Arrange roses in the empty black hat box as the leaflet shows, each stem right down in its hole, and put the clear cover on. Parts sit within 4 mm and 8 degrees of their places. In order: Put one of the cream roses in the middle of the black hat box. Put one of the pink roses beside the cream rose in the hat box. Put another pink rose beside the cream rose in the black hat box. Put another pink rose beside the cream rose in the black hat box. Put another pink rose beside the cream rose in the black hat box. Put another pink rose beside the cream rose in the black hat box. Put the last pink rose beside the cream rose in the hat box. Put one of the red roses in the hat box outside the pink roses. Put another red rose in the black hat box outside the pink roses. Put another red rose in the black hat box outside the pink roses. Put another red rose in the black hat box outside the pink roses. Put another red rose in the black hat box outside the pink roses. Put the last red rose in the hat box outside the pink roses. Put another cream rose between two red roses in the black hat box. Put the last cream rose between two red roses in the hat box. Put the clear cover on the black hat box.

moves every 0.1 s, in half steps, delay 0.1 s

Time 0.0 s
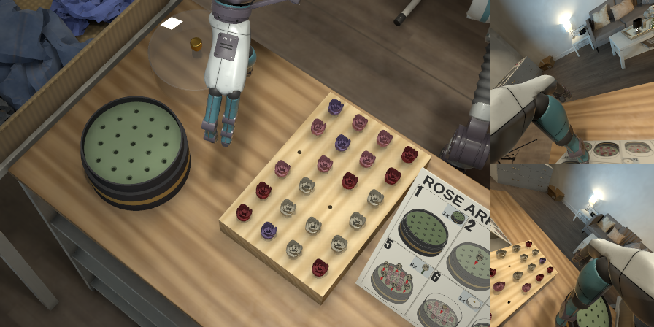C563 R492791427500600501471500404119t521487652i530630654m506630655e554698543 L600787324500600500530500595119t521513652i530370654m506370654e693809362

hold
R500500498
R503498492496500500500
R508496481492498499500e494504501
R513494467486496501500e490508503
R516492453480496500500e486510503
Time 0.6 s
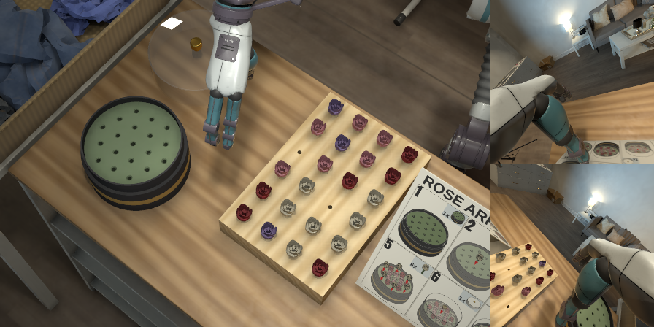C563 R493790424500600496472496404119t521487652i530630654m506630655e553698543 L600787324500600500530500595119t521513652i530370654m506370654e693809362

R519488441474496500500e482514504
R520482433468498499500e477518506
R522478428466500501500e473522508
R520472425462502501500e469526509
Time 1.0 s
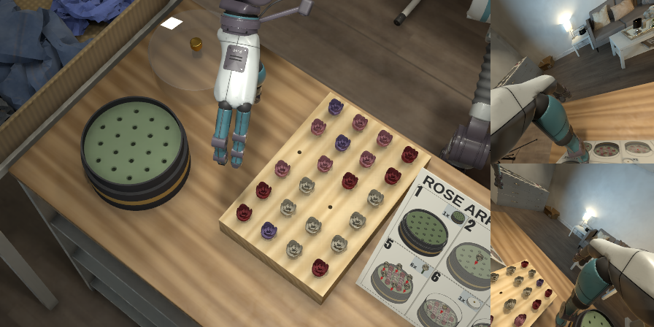C563 R497787410500597476473477406119t521486652i530630654m506630655e550701543 L600787324500600500530500595119t521513652i530370654m506370654e693809362

R518468425462506503500e467530511
R512466431462512501500e465534513
R509468439464518501500
R502472448466522501500e459540513
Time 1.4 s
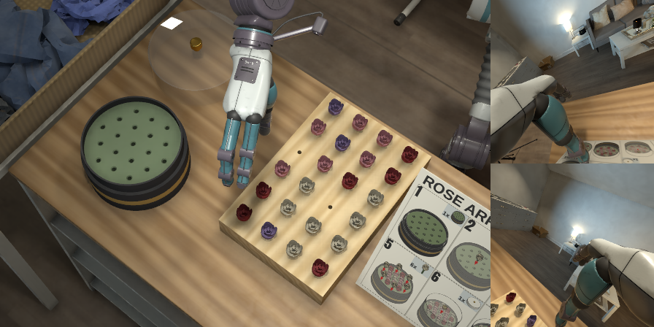C563 R500780395496588453467455417119t521486652i530630654m506630654e544706544 L600787324500600500530500595119t521513652i530370654m506370654e693809362

R497480460472526500500e457544512
R492492473480532496500e455546512
R491508489488534495500e457546510
R494522501499534494500e457546508
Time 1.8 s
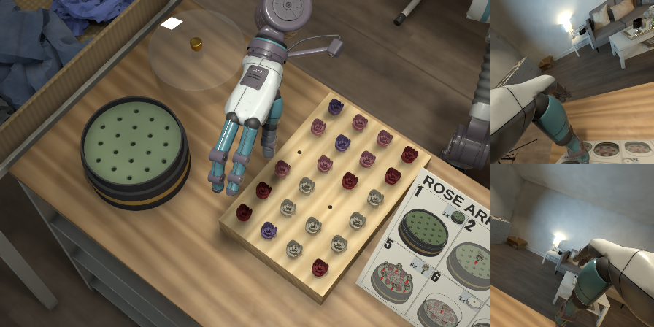C563 R498778389487581443451445433119t521486652i530630654m506630654e536714546 L600787324500600500530500595119t521513652i530370654m506370654e693809362

R491538511510528495500e457548504
R489552517520522496500e460548501
R488564521526514496500e462546497
R498568524531508495500e464544495
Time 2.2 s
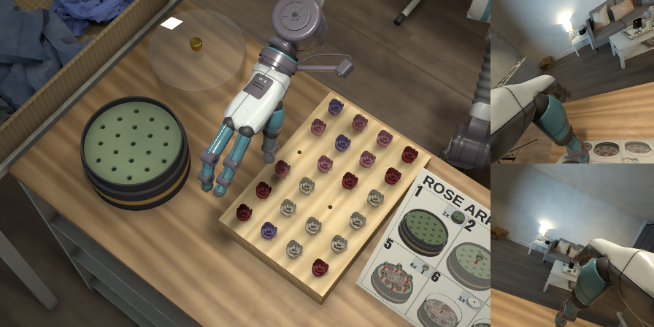C563 R496787393482587455438454436119t521486652i530630654m506630654e528724546 L600787324500600500530500595119t521513652i530370654m506370654e693809362

R506568527533504493500e466540495
R518566528533500491500e470538495
R524562528533496489500e474536494
R530558529531492489500e476534496
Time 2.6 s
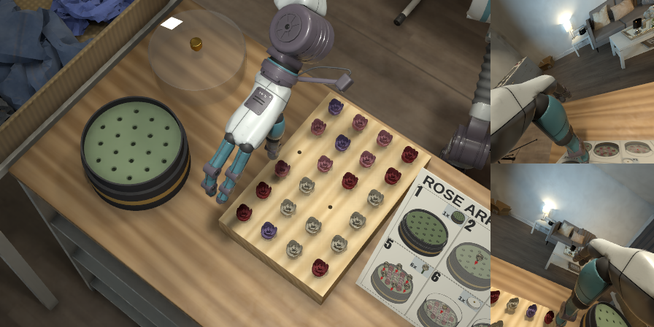C563 R499801400487596476436473428119t521486652i530630654m506630654e521732546 L600787324500600500530500595119t521513652i530370654m506370654e693809362

R530548527529490488500e480530496
R530542527525490488500e482526496
R530536523523490488500e484524495
R527526518519490490500e488518497
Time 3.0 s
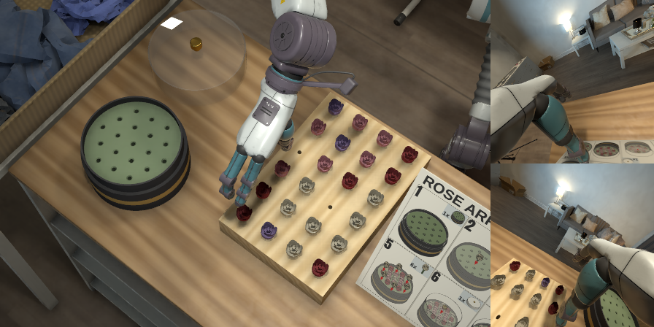C563 R505810406496600493440491421119t521486652i530630654m506630654e518738545 L600787324500600500530500595119t521513652i530370654m506370654e693809362

R521520514515492493500e490516497
R515512509508494495500
R508506505504496496500
R502502502
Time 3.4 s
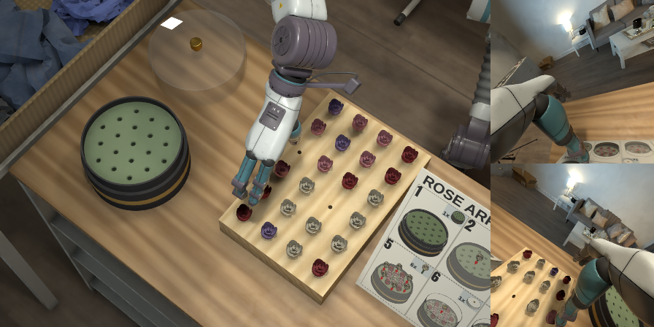C563 R509813408500600500443500418119t521486652i530630654m506630654e516740545 L600787324500600500530500595119t521513652i530370654m506370654e693809362

hold
R500500500
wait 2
Ri499500500m500495500
Ri497500500m500471496
Ri494500500m501440476
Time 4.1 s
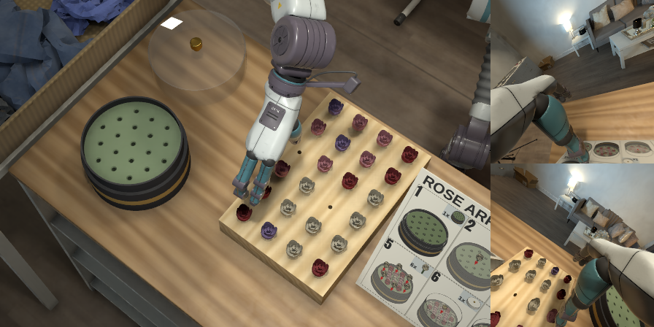C563 R509813408500600500443500418119t521486652i529630654m506626654e516740545 L600787324500600500530500595119t521513652i530370654m506370654e693809362

Ri493500499m502439452
Rm502462449
Rm502485470
Rm501496490
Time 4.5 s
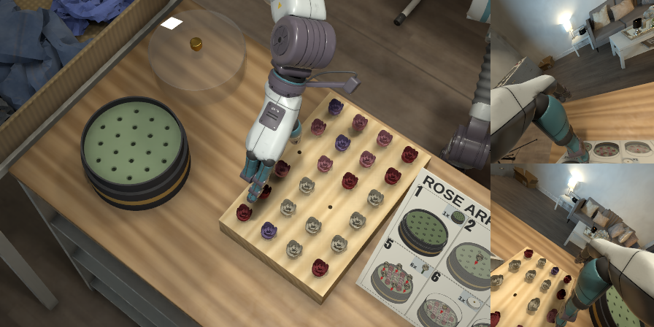C563 R509813408500600500443500418085t521486652i522626654m508558602e516740545 L600787324500600500530500595119t521513652i530370654m506370654e693809362

Rm500498493
R500502500t500501500i500499500m500499495
R504514494500492500500t500504501i500495500
R511530489500482500500t500507501i500493500
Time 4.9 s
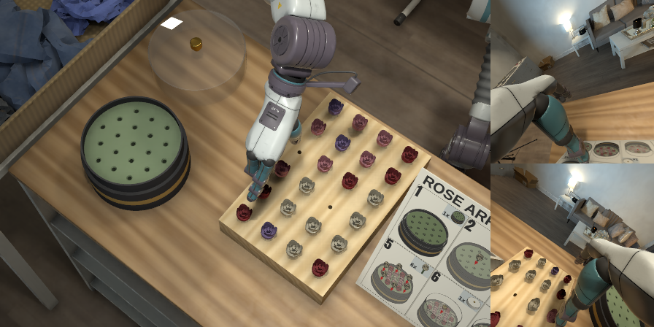C563 R509813408500600500444500417081t522487652i522622655m508554593e516741545 L600787324500600500530500595119t521513652i530370654m506370654e693809362

R513544483500472500500t500509501i500494499
R513550483500468500500t500510500i500494498
R516552481500466500500t499510500i499493499
R518552481500466500500t499511500i499492500
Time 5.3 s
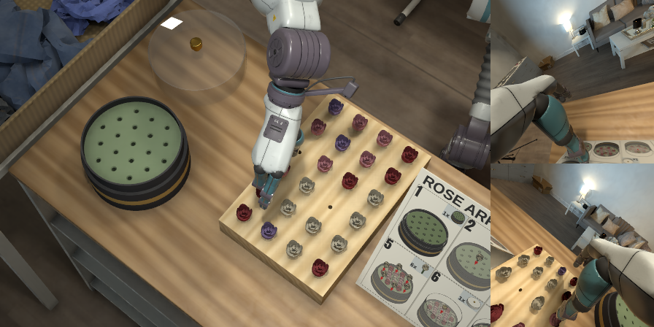C563 R512822405500600500460500408064t522499653i522612654m508554593e511750543 L600787324500600500530500595119t521513652i530370654m506370654e693809362

R518550481500466500500t500511500i500490500
R518550481500468500500t500511500i500490500
R511540487500478500500t500511500i500489500
R505524492500490500500t500511500i500495500e493516493
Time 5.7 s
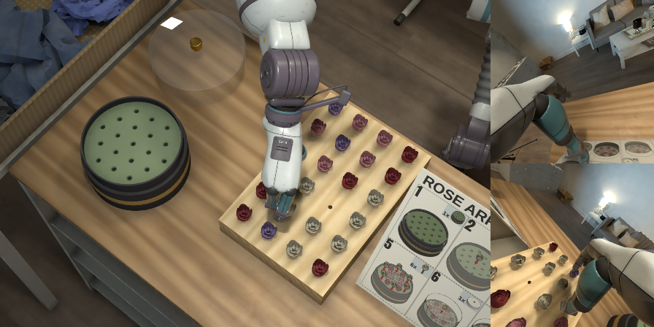C563 R515832402500600501482500402044t521513653i521600655m508554593e506760540 L600787324500600500530500595119t521513652i530370654m506370654e693809362

R502508498t500510500i500495500
R502504500t500499500
Rt501505499i501488499m500500497
Rt501500500i500498500m500500499
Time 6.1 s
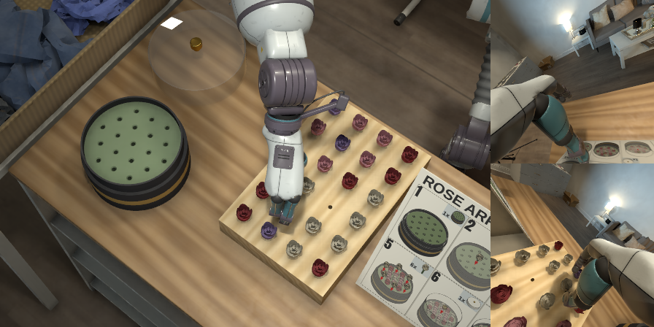C563 R516834401500600500485500401033t521520653i521594655m509554593e506761539 L600787324500600500530500595119t521513652i530370654m506370654e693809362

Rt500501500i500499500m500500501
Rt500501500i500503500
hold
R500506500t500502500i500498500
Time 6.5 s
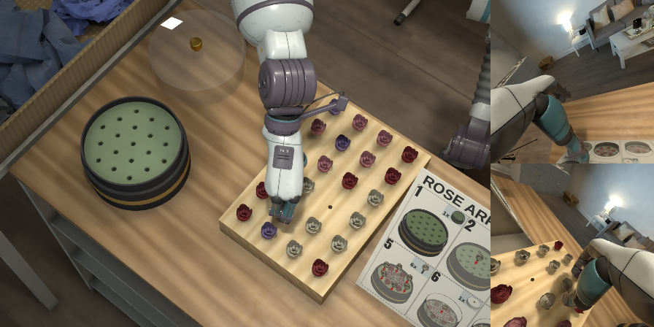C563 R515834401500600500484500401029t522523653i522591654m509554593e506761539 L600787324500600500530500595119t521513652i530370654m506370654e693809362

R498520498t500505500i500496500
R498534498
R498534500i500496500
R500526500t499503500i500497500
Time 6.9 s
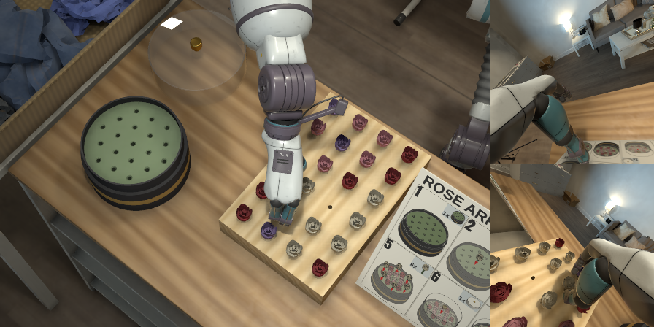C563 R515839401500600501484501401023t522528653i522587654m509554593e505763539 L600787324500600500530500595119t521513652i530370654m506370654e693809362

R500512500t499503500i500497500
R500506500t500503500i501496500
Rt500504500
Ri500497500
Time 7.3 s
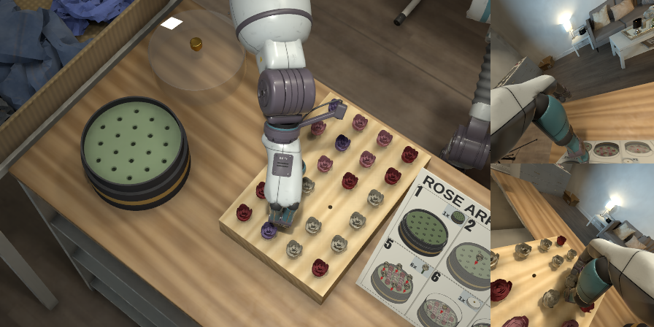C563 R515841401500600500484500401017t521531653i523583654m509554593e505764538 L600787324500600500530500595119t521513652i530370654m506370654e693809362

Rt500499500i499500500
Rt500502500i500498500m500500499
R500498500t500503499i500496499m500500496
R500480500
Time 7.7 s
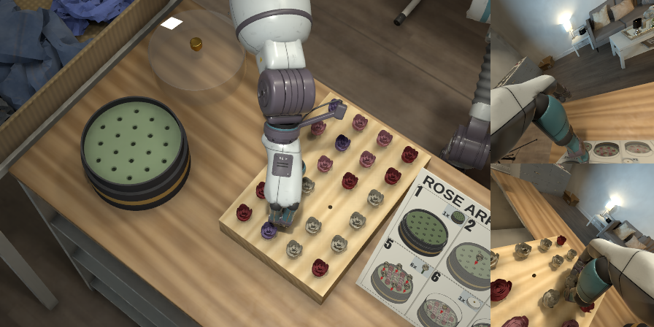C563 R515841401500600500484500401016t521532653i523582655m509554592e505764538 L600787324500600500530500595119t521513652i530370654m506370654e693809362

R500456500t501505499i501496499m500500496
R500424500m500500496
R498402502m500500496
R479398510500504500500i500496499m500500496e518460520
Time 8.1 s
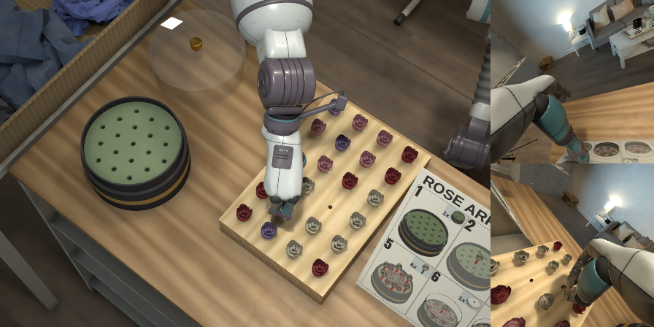C563 R515828401500600500484500401015t522532653i523582654m509554586e507759540 L600787324500600500530500595119t521513652i530370654m506370654e693809362

R456408520500508500500i500495499m500500496e520466528
R427432532500510500500t500506499i500494499e517482536
R408456540500510500500i501494499m500501497e513496537
R396478545500510500500t500507499i501493499m500501497e511502535
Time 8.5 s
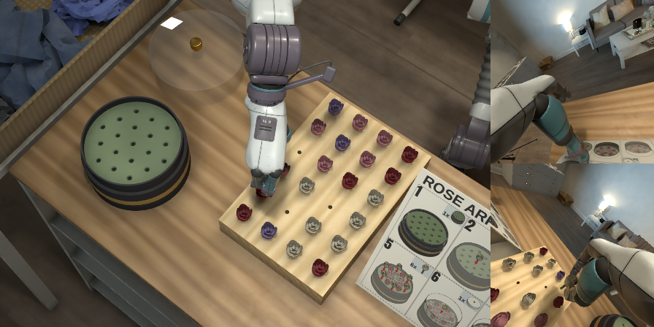C563 R502813406500600500479500402015t522533653i523582654m509555582e510755547 L600787324500600500530500595119t521513652i530370654m506370654e693809362

R394490547502510500500t500508498i501492498e511500531
R394498547502510500500t500509498i501491498
R396500547502512500500t501510498m500500499
R396500547500512500500
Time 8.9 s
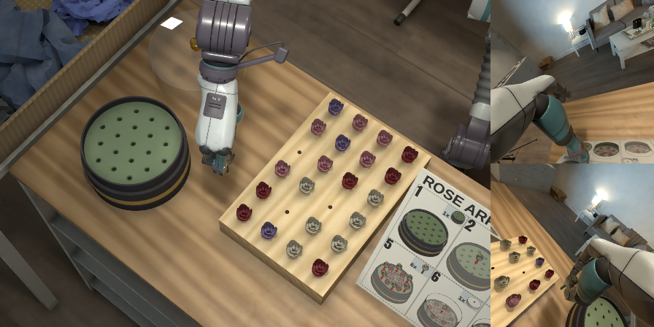C563 R481812416501600500472500404015t521533653i523581655m509555580e512756552 L600787324500600500530500595119t521513652i530370654m506370654e693809362

R394500547502510502500
R394500547502510502500
R394502547502512502500
R396502547500512502500
